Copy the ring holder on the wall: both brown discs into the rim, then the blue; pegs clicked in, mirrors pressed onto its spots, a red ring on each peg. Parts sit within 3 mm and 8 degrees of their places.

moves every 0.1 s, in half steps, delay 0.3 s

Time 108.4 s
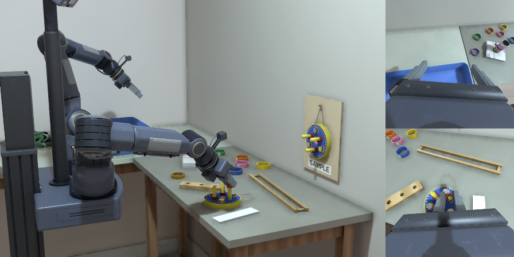C512 R529631625554569548567501425021e435573554 L440584818570571512516500401110e361521746

R499518498
R500508500
hold
hold
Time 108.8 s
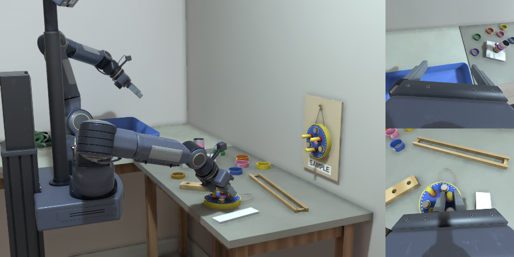C512 R529638625554569548567501425021e436575554 L440584818570571512516500401110e361521746

hold
R498498501498500501505
hold
hold
R499500498
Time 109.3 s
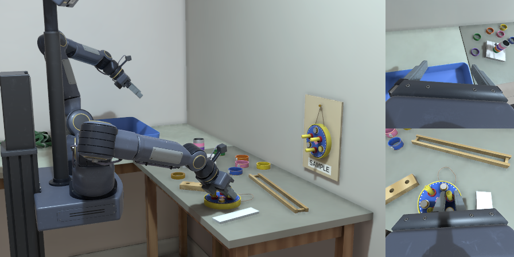C512 R529639625554569548567500425021e436575554 L440584818570571512516500401110e361521746

hold
hold
R498498501
hold
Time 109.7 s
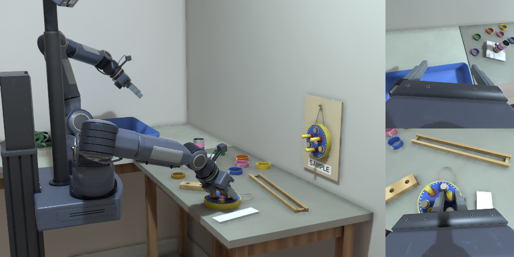C512 R529639625553570548567500425026e437575554 L440584818570571512516500401110e361521746

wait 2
R498476501
R500450500
R499424498
R494414495500502500540
R478410483500500500540
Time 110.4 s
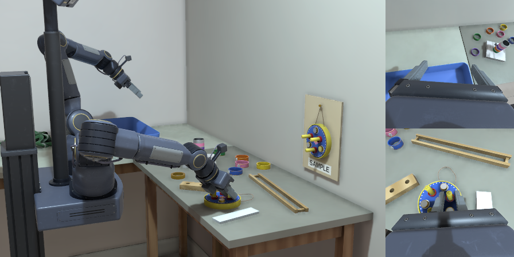C512 R529638625553570548567500425026e436574554 L440584818570571512516500401110e361521746

R463416468502500499540
R450428457502500499540
R446438455500500500531
R457454464
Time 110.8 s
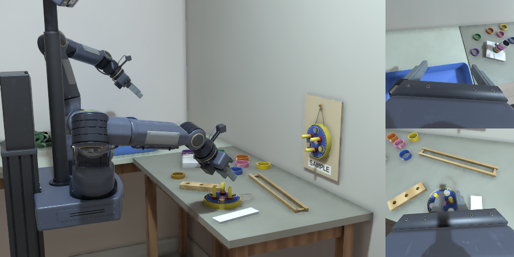C512 R526620623553570547566500425041e426568555 L440585818570571512516500401110e361521746

R470470475
R485486486
hold
hold
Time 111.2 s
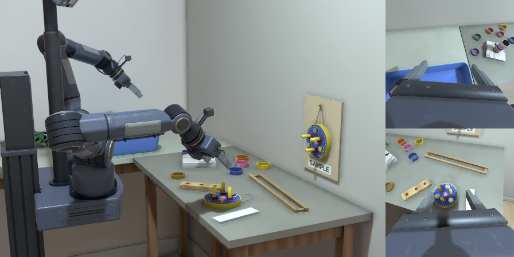C512 R517609615554570547566500425079e415569554 L440584818570571512516500401110e361521746

hold
hold
hold
hold
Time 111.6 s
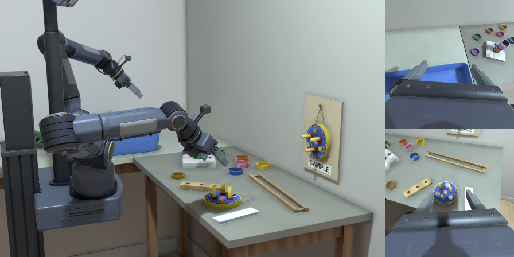C512 R516607614554570548566500425079e413570554 L440584818570571512516500401110e361521746

R498498501
hold
hold
hold
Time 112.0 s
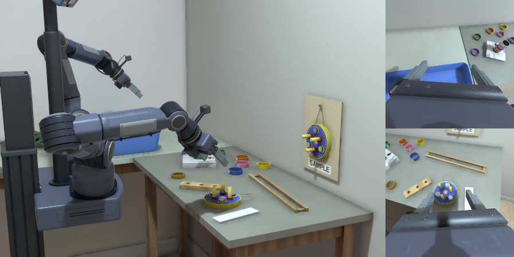C512 R516607614554570548566500425079e413570554 L440584818570571512516500401110e361521746

hold
hold
hold
hold
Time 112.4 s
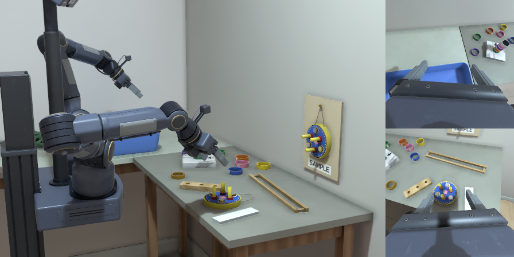C512 R516607614554570548566500425079e413570554 L440584818570571512516500401110e361521746

done
